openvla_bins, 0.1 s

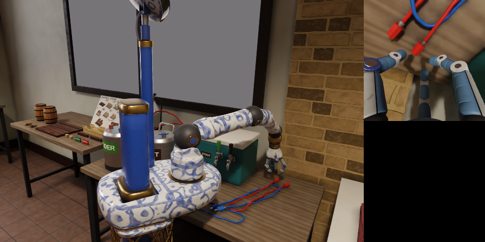R 543 288 1504, 9 93 36, -76 -17 63, 37, tips 0 -45 146, 15 9 147, -15 8 146. Base. Camera 752, 1 -96 -26

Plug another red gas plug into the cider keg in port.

128 134 130 127 126 129 66 128 128 128 128 128 128 128 128 128 128 128 128
